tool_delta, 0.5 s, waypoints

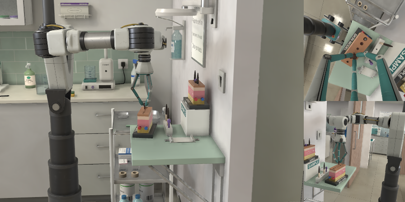R -35 462 1890, 0 100 0, 100 0 -2, 13, tips 0 -12 198, 11 6 199, -12 7 199. Base. Camera 611, 0 23 97, 100 0 0

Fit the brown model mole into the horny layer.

R500501514500500500487t500509497i488493496m512493495 B500500500
